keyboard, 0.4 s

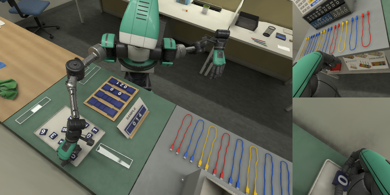R -306 816 185, 0 100 0, -55 0 -83, 15, tips 17 25 106, 17 66 107, 6 43 73, -10 41 65, -22 39 59. L 465 606 678, 0 100 0, -1 0 100, 96, tips 15 12 123, 21 -106 124, 4 -106 125, -13 -107 122, -28 -104 102. Base. Camera 821, 7 81 59, 100 -9 0

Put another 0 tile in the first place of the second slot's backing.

R> d12 r38 w27 k1 q7 x15 thumb 0 4 0 index 1 -5 -1 middle 0 0 -3 ring 0 0 -3 little 1 1 -3
